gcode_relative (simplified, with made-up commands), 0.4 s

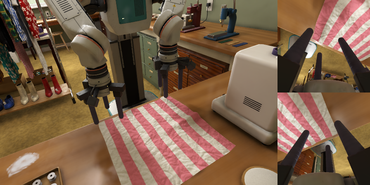R 679 -382 834, 0 0 -100, 29 -96 0, 81. L 662 -114 834, 0 1 -100, 67 -74 0, 81. Camera 1149 -458 1202, -78 33 -54, 45 89 -10

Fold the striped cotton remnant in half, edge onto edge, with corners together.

T1 G91 G1 X-22.2 Y-4.7 Z7.1 A-0.3 B0.1 C-1.5 S81.0
T2 G91 G1 X-10.2 Y0.8 Z8.3 A-0.1 B0.1 C2.4 S81.1
